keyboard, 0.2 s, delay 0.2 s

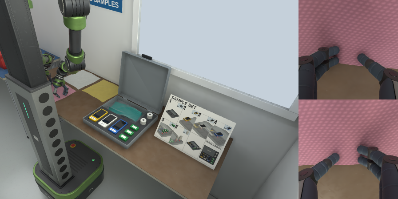R -612 964 1299, 0 100 1, 57 -1 82, 34, tips 0 -26 145, 12 25 147, -12 25 146. L -776 965 1417, 1 100 0, -57 1 -82, 34, tips 0 26 145, 12 -25 146, -12 -25 146. Base. Camera 982, 5 59 81, 100 -9 0

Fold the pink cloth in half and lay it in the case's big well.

R> w1 x27 thumb 0 13 -5 index 0 -11 -4 middle 0 -11 -3 L> d1 w1 x8 thumb 0 -2 -1 index 0 1 0 middle 0 1 0
